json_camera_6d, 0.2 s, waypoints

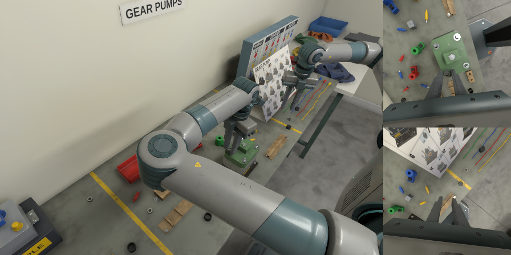R 444 -98 1007, -4 72 69, 98 16 -11, 30. L 146 79 824, -4 72 69, 59 57 -57, 27. Base. Camera 777, 4 -72 -69
{"right": {"position": [0.444, -0.098, 1.007], "rotation": [0.191, -0.674, 0.714, 0.981, 0.162, -0.110], "gripper": 0.030}, "left": {"position": [0.146, 0.079, 0.824], "rotation": [0.806, -0.384, 0.451, 0.591, 0.575, -0.567], "gripper": 0.027}, "base": [0.000, 0.000, 0.000]}

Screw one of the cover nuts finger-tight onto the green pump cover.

{"right": {"position": [0.444, -0.098, 1.006], "rotation": [0.191, -0.674, 0.714, 0.981, 0.162, -0.110], "gripper": 0.030}, "left": {"position": [0.145, 0.078, 0.825], "rotation": [0.330, -0.640, 0.694, 0.943, 0.255, -0.212], "gripper": 0.027}, "base": [0.000, 0.000, 0.000]}
